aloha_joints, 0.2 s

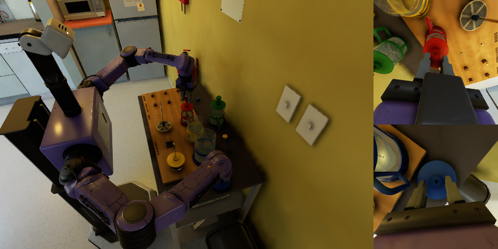R joints 112 58 57 96 89 64 -32, 576 -273 39, 25 26 -93, 71 -70 -1, 42. L joints 112 34 79 85 -35 -115 -42, 547 147 179, 0 0 -100, -77 64 0, 26. Torso joints 665. Base. Camera 321 -675 818, 19 69 -70, 96 -29 -3
[1.952, 0.587, 1.386, 1.477, -0.603, -2.001, -0.728, 0.28, 1.954, 1.011, 0.988, 1.672, 1.548, 1.114, -0.558, 0.44, 0.665, 0.000, 0.000, 0.000]

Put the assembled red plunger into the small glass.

[1.904, 0.602, 1.408, 1.498, -0.656, -1.979, -0.728, 0.24, 1.951, 1.009, 0.989, 1.668, 1.550, 1.113, -0.559, 0.44, 0.666, 0.000, 0.000, 0.000]
